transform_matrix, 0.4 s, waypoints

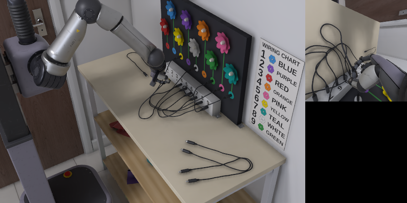R 507 -241 132, 60 -16 -79, -18 93 -33, 1, tips 15 28 90, 19 47 92, 6 38 53, -8 36 47. Base. Camera -122 -1325 1013, 36 70 -62, 87 -50 -6
matrix: -0.784 -0.176 0.596 0.507 -0.333 0.928 -0.164 -0.241 -0.524 -0.327 -0.786 0.132; gripper: 0.001; thumb: 0.015 0.028 0.090; index: 0.019 0.047 0.092; middle: 0.006 0.038 0.053; ring: -0.008 0.036 0.047
base: 0.000 0.000 0.000

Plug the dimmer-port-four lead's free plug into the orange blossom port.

matrix: -0.829 -0.006 0.560 0.581 -0.212 0.929 -0.304 -0.273 -0.518 -0.370 -0.771 0.099; gripper: 0.000; thumb: 0.016 0.038 0.085; index: 0.018 0.037 0.086; middle: 0.006 0.037 0.053; ring: -0.008 0.035 0.047
